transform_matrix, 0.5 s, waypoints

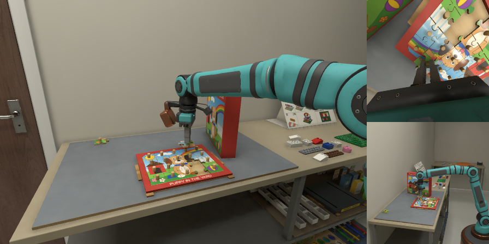R 679 409 76, 0 0 -100, -98 21 0, 10. Camera -70 429 400, 95 0 -31, 0 -100 1
matrix: -0.212 -0.977 0.000 0.679 -0.977 0.212 -0.004 0.409 0.004 0.000 -1.000 0.076; gripper: 0.010

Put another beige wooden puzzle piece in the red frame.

matrix: -0.932 -0.362 0.002 0.614 -0.362 0.932 0.002 0.390 -0.002 0.001 -1.000 0.077; gripper: 0.000
